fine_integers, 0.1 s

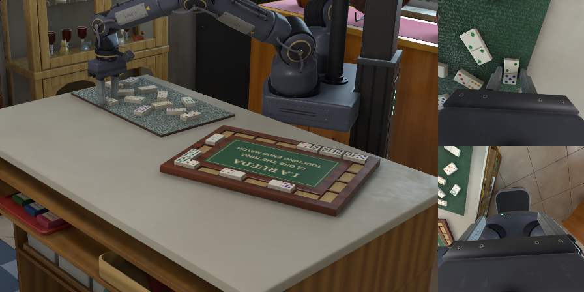R 309 3 316, 0 0 -100, 0 -100 0, 110. L 564 389 25, 0 0 -100, 35 94 0, 37. Base. Camera -447 2178 713, 32 -87 -38, -93 -35 3
30900,327,31599,31397,1,-37,11000,56410,38937,2525,5654,30857,6,3672,0,0,0

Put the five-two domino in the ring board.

30895,334,31602,31407,1,-20,11000,56393,38914,2446,5656,30852,-7,1681,1,-2,0
